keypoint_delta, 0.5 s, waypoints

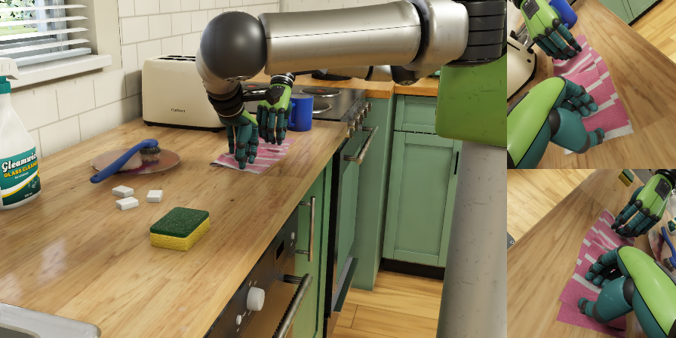R 71 376 1361, 0 100 0, -33 0 -95, 28, tips 15 24 124, 21 68 125, 4 68 125, -12 69 122, -27 70 109. L -15 376 1165, 0 100 0, -32 0 -95, 27, tips 15 -26 124, 21 -68 125, 3 -68 125, -12 -69 122, -27 -71 109. Camera 391, 0 32 95, 100 -1 0

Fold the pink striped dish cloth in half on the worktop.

R506502516495500486505500514t501511498i500494499m500498500r500494500l500494500 L500504499499500495502500504t500503501i500500500m501500500r500499500
